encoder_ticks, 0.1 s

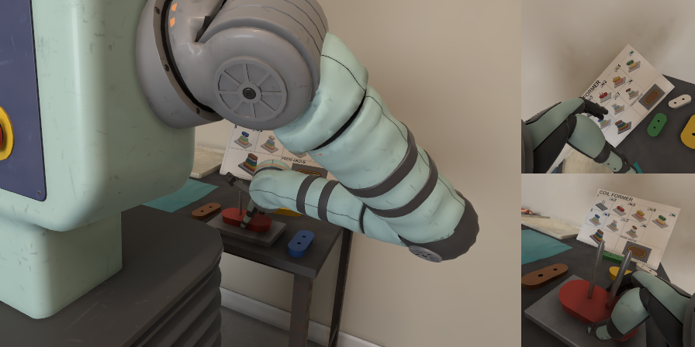R joints 37 44 -65 117 25 -65 116, 418 -48 32, 4 49 -87, 100 -2 4, 49, tips 13 9 104, 18 71 105, 4 70 105. L joints 72 23 -30 95 85 -140 104, 559 52 313, 0 0 -100, -100 0 0, 81, tips 13 10 103, 18 -89 104, 3 -90 105. Torso joints 265. Base. Camera -226 -372 407, 85 40 -34, 44 -90 3
2469,2549,1311,3380,2330,1314,3362,49,13,9,104,18,71,105,4,70,105,2872,2304,1708,3127,3013,456,3231,81,13,10,103,18,-89,104,3,-90,105,265,0,0,2048

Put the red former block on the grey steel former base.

2469,2549,1311,3379,2329,1314,3362,36,13,8,104,18,72,105,4,71,105,2872,2304,1708,3127,3012,456,3231,81,13,10,103,18,-89,104,3,-90,105,265,0,0,2048
